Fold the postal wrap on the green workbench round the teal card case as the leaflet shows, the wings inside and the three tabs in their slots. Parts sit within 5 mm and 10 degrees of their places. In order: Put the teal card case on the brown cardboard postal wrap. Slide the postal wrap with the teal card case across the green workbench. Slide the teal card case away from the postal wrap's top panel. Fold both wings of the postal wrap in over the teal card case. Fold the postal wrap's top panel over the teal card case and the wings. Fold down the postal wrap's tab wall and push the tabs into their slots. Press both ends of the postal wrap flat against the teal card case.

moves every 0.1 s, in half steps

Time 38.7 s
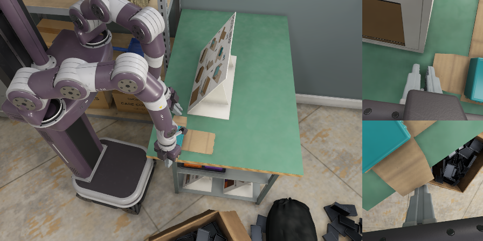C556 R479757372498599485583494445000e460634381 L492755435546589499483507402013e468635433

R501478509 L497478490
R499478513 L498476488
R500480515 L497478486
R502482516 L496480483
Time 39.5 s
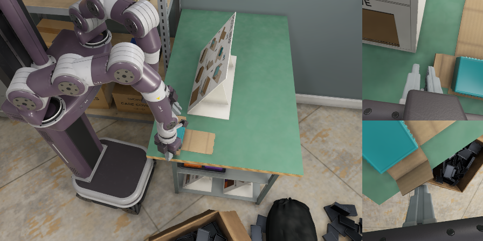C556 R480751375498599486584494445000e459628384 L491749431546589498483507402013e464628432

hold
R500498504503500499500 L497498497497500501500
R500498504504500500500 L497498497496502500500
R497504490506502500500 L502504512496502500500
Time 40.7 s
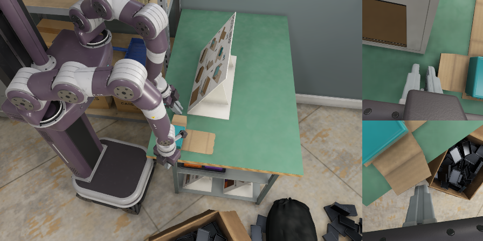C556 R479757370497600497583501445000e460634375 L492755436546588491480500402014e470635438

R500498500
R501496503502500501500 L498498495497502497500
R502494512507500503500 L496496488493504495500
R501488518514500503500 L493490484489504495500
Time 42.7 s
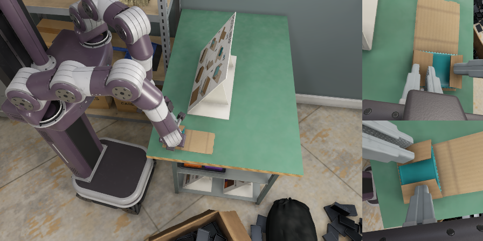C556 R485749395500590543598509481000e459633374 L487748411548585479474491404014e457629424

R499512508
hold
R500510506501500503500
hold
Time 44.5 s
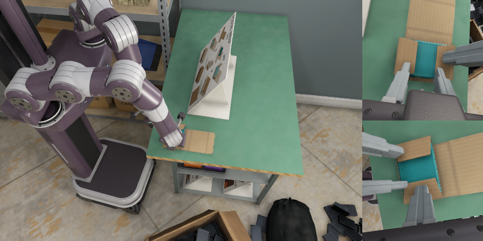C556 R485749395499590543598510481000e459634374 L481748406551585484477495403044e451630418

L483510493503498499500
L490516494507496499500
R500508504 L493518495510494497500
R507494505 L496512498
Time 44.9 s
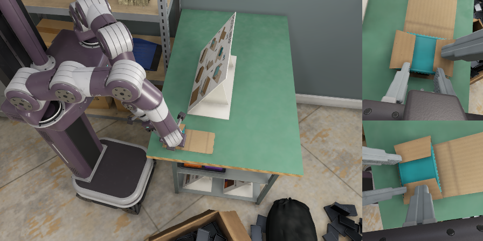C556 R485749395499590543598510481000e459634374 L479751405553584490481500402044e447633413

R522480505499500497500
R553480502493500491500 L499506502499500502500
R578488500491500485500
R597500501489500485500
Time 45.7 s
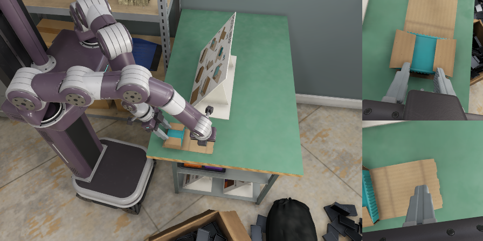C556 R521749396515594531598490482000e462645380 L479751405553584490481500402044e446633413

R590516502490502483500
R560526501491500485500
R530536500493500491500
R513532501
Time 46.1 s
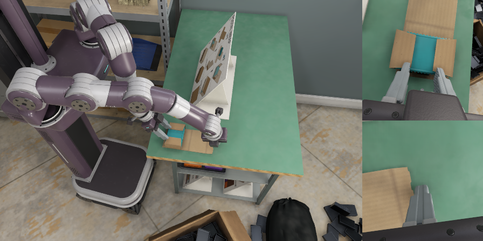C556 R532755397522594526597482483000e463660383 L479751405553584490481500402044e446633413

R504522500500502496500
hold
hold
R492504503500498500500
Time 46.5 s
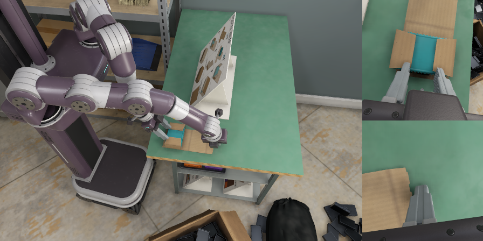C556 R532756397523594526597481483000e462662383 L479751405553584490481500402044e446634413

R484502507
R479502509
R481502505
R488502504
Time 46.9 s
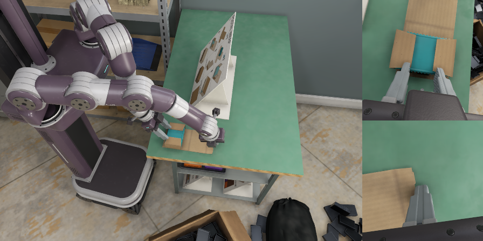C556 R530756398524594526597480484000e463658383 L479751405553584490481500402044e446634413

R493500501
R493494501
R490486503
R488480502
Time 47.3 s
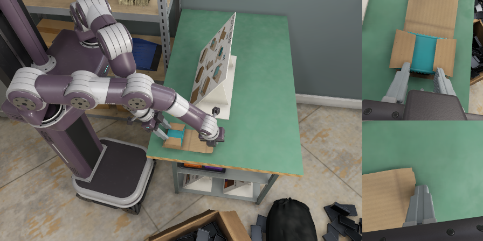C556 R529754398524594526597480484000e463656383 L479751405553584490481500402044e446633413

R486480503
R483484504
R481486505
R479490504
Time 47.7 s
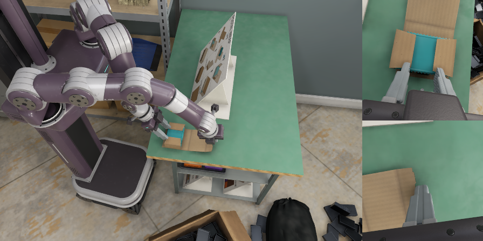C556 R528750398525593526596479483000e463650383 L478751405552585490481500402044e446633413

R481496503
R496504500
R509514499
R516524498
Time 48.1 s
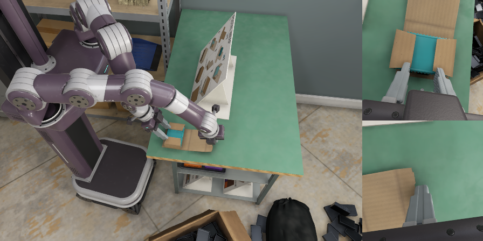C556 R529752398523594526597481484000e463652383 L478751405552585490481500402044e446633413

R517528496
R510518497
R503506499
hold
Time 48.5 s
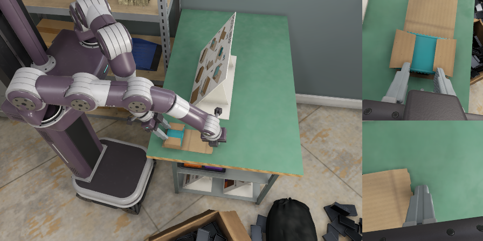C556 R531755397523594526597481484000e463660383 L478751405553585490481500402044e446633413

hold
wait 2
R503500503
hold
hold
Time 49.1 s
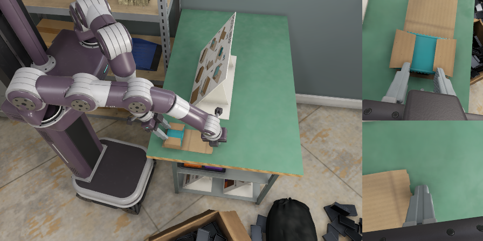C556 R532755397523594526597481484000e463661383 L478751405552585490481500402044e446633413

hold
R495506502
R488510504
R484508507
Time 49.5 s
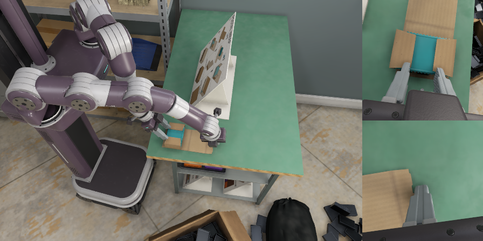C556 R531756398523594526597480483000e463660383 L478751405552585490481500402044e446633413

R482504506
R485502505
R490500503
R492496503
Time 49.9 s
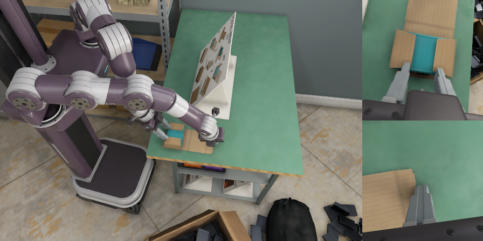C556 R529756398524594526597480483000e463657384 L478751405552585490481500402044e446633413

R492490503
R490484503
R488484504
R486484503
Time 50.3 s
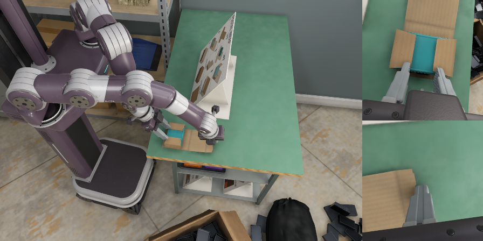C556 R529753398525593526596479483000e463654384 L478751405552585490481500402044e446633413

R481486503
R479490504
R476494505
hold
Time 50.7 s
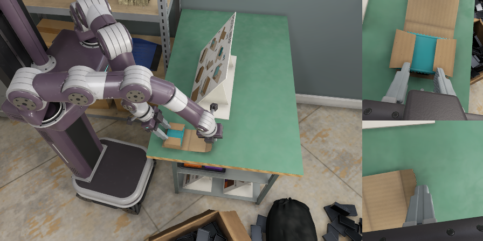C556 R527750399525593526596479483000e463649384 L478751405552585490481500402044e446633413

hold
hold
hold
hold
R495500502
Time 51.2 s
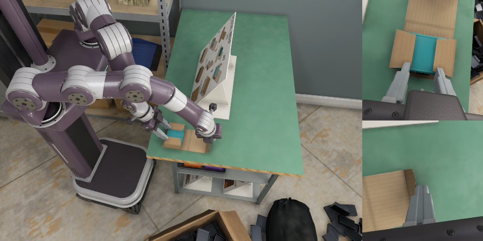C556 R526750399524594526597480484000e463648384 L478751405552585490481500402044e446633413

hold
R506504500
R519510497
R523522496
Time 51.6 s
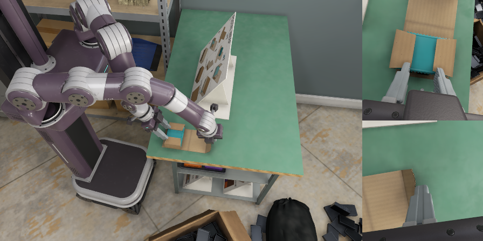C556 R528751398523594526597481484000e463652384 L478751405552585490481500402044e446633413

R519530497
R509522499
hold
hold
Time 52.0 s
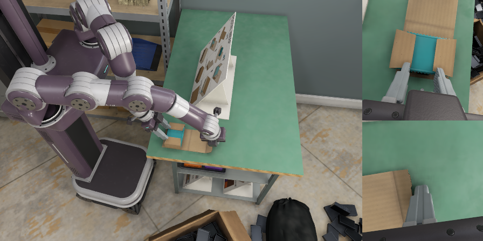C556 R530756398523594526597481484000e463659383 L478751405552585490481500402044e446633413

R500498500
hold
R493498501
R488496504
R488488504
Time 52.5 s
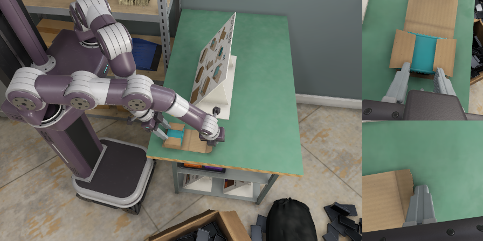C556 R529755398523594526597481484000e463657384 L478751405553585490481500402044e446633413

R488478502
R483466504501500503500
R479454504500500504500
R472448506501500509500
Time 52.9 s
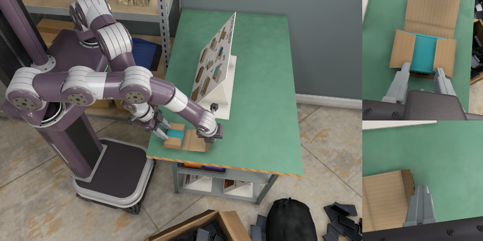C556 R526748399523594526597481483000e463648384 L478751405553585490481500402044e446633413

R462448508502500512500
R451452510505498515500
R444460510508498518500
R440468510509498519500
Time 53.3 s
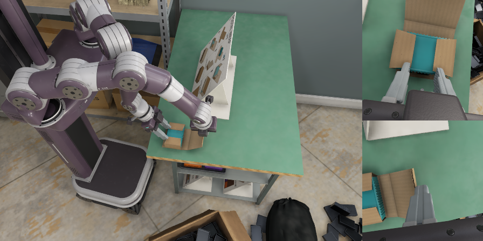C556 R517738400514595529598491484000e461635384 L478751405553584490481500402044e446634413

R438476509512498518500
R436488508510500517500
R440496510508500516500
R458502509
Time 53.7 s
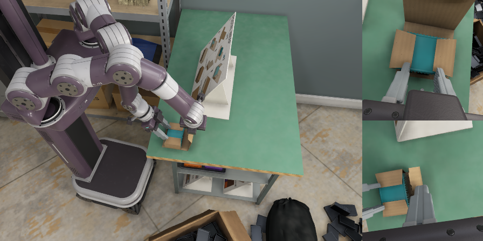C556 R504735402503593535599503483000e459628382 L478751405553584490481500402044e446634413

R481502503501498507500
R521500496498500504500
R558500489496500498500
R572510488497500497500
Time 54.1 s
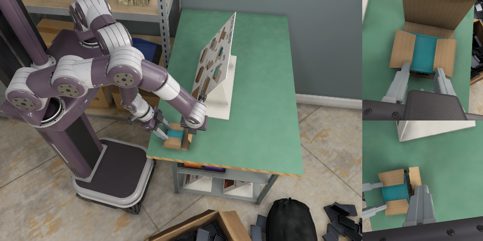C556 R507735401500594535599506484000e460631382 L478751405553584490481500402044e446633413

R568522491498500495500
R551530493
R530530495
R513520499
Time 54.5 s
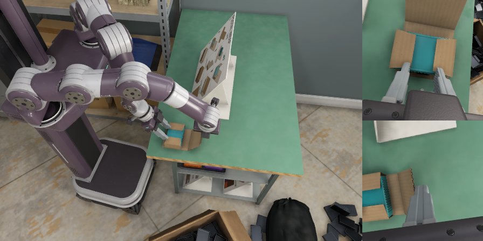C556 R518740400501594534599504484000e462644382 L478751405552585490481500402044e446633413

hold
R502500501
hold
R503502499500500500514
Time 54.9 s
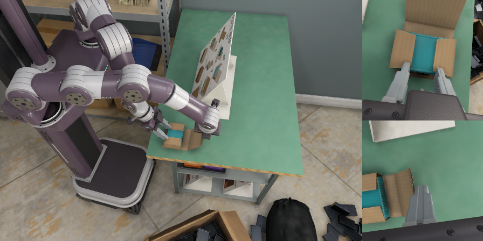C556 R519741400502594534599503484000e462646382 L478751405553584490481500402044e446633413

R510520497499500497500
R513534499499500497532
R495526502503500503500
R465516507506500511517
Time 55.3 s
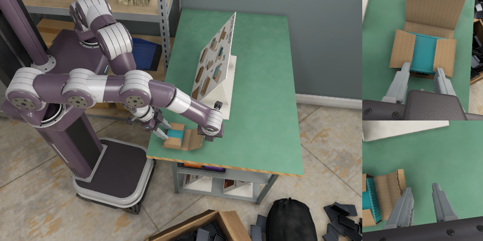C556 R522744399504594535599502484034e463651381 L478751405552585490481500402044e446633413

R444510510507500514500
R432522513507498514500
R435530512507498509500
R444542510509498504500
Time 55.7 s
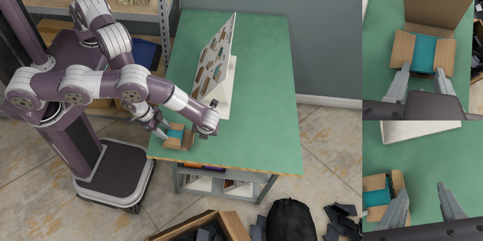C556 R515740400498592539598509483050e462644380 L478751405553584490481500402044e446634413

R503500499500500500500 L503500499500500500500
R512502498498500499500
hold
R495504502
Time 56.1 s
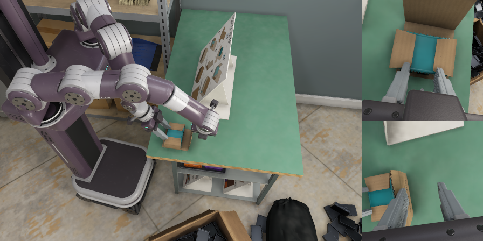C556 R514739400496591540598512482051e462643380 L478751405552585490481500402044e446633413

L500500500
hold
R497504501
R497500501
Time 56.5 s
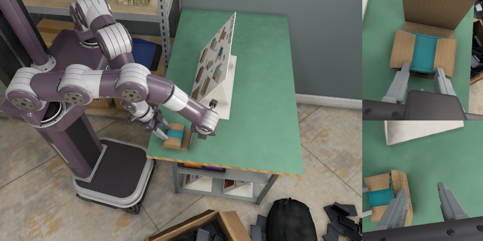C556 R514739400497591540598511482051e462643380 L478751405553584490481500402044e446633413

hold
R497504501500498500500 L502502501
R497516501 L502504501
R487522501500496500500 L502506501
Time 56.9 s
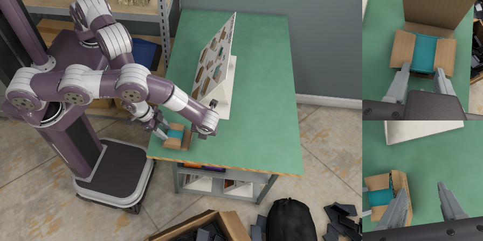C556 R514739400497592540598511483051e462644380 L478751405553584490481500402044e446634413

R463522506502496501500
R454530507503498499500
R471544503503500499500
R494558500
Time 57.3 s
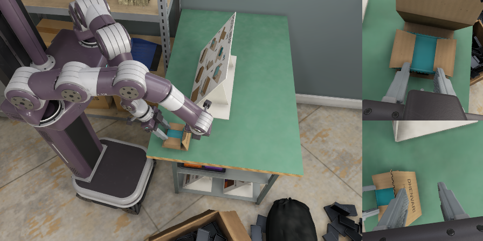C556 R508742401495591541598512484051e462642380 L478751405553584490481500402044e446634412

R512550496502498494500
R512546496502498490500
R510544497501500487500
R504536500500500489500
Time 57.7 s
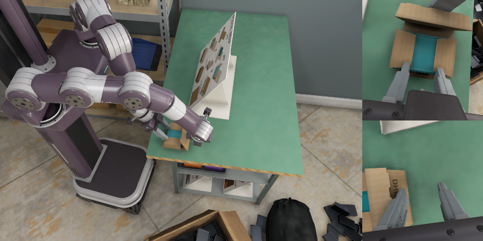C556 R510752401499590543598508484051e463651379 L478751405553584490480500402044e446634413

R502518501500500496500
R500500500
R497492501
R495486502
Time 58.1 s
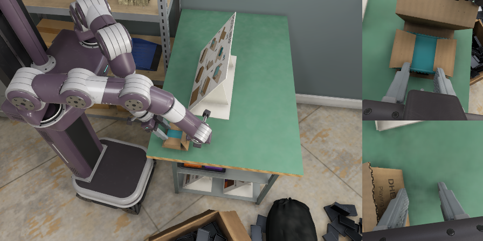C556 R510754401501590543599507484051e462652379 L478751405553584490481500402044e446634413

R492482503
R486482503
R481482503
R477486504
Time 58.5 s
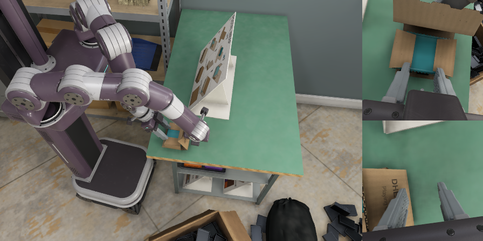C556 R508751401502591542599506484051e462646379 L478751405553584490481500402044e446634413

R474488505
R474492505
R478494506
R481492505
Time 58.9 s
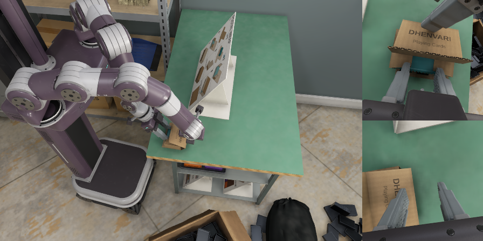C556 R503749402502590543599506484051e461641379 L478751405553584490481500402044e446634413

R481490503499500502500
R481492503
R483494504
R488496504
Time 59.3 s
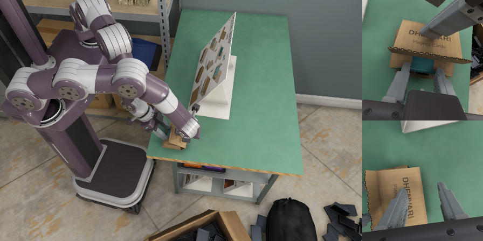C556 R500747402501591542599506484051e461638380 L478751405553584490481500402044e446634413

hold
hold
hold
R496504498501512513500
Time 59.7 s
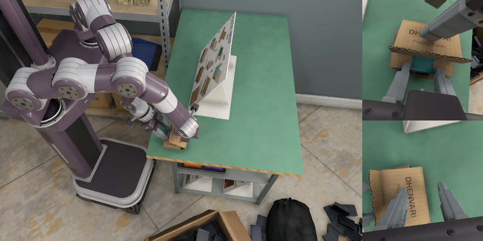C556 R499747403501591542599506484051e460637380 L478751405553584490481500402044e446634413

R493508497502524527500
R489510495502530533500
R489510495502530533500
R489508495500530530500
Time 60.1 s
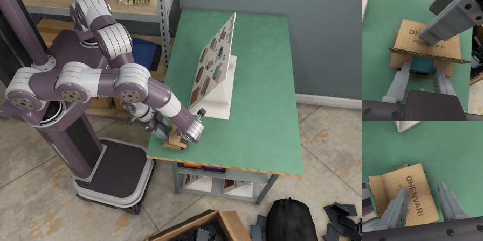C556 R497749402489589544590528466051e462643379 L478751405553584490481500402044e446634413

R486506497499528530500
R486504498499522523500
R487502501499514513500
R484500502
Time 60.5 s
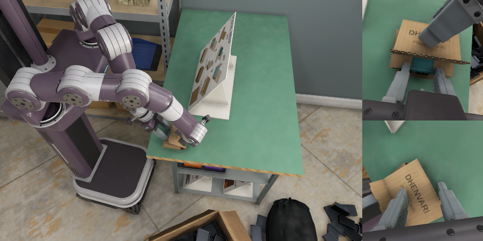C556 R495750401482587546577541452052e462646378 L478751405553584490481500402044e446634412

R483498504500500500500
R482498506501494498500
R486496507502490496500
R491496505502492496500
